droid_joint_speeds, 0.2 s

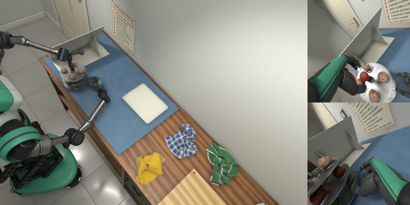R joints 58 8 -33 57 98 -60 6, 606 82 54, -44 84 -31, 89 46 0, 29, tips 15 16 125, 15 77 125, 7 44 74, -9 40 66, -21 39 59. L joints 146 22 -121 90 99 -104 120, 532 153 245, 2 3 -100, -37 -93 -4, 56, tips 15 -12 124, 24 -82 126, 6 -83 125, -10 -40 66, -21 -39 60. Torso joints 207. Base. Camera 226 -820 1354, 42 31 -85, 74 -65 13

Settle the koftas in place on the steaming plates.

[-0.04, -0.01, -0.02, 0.07, -0.04, 0.05, 0.05, 0.69, 0.000, 0.000, 0.000, 0.000, 0.000, 0.000, 0.000, 0.000, 0.000, 0.000, 0.000, 0.000, 0.000, 0.000, 0.000, 0.00, 0.00, 0.00, 0.00, 0.00, 0.00, 0.00, 0.42, 0.000, 0.000, 0.000, 0.000, 0.000, 0.000, 0.000, 0.000, 0.000, 0.000, 0.000, 0.000, 0.000, 0.000, 0.000, 0.000, 0.000, 0.000, 0.00]
